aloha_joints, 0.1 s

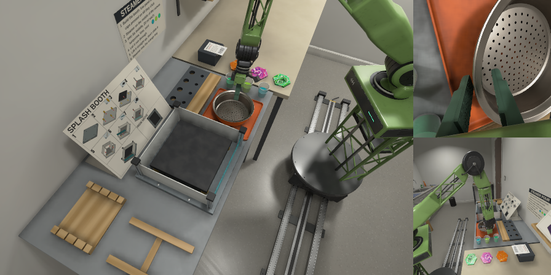R joints 17 51 125 82 22 -79, 706 -99 31, 12 36 -93, 30 88 38, 29. Torso joints 728. Base. Camera 916 703 938, -4 -53 -84, -100 5 2
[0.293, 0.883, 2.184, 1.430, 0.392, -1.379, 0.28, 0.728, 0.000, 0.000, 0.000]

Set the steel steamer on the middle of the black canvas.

[0.293, 0.883, 2.184, 1.429, 0.392, -1.378, 0.01, 0.728, 0.000, 0.000, 0.000]
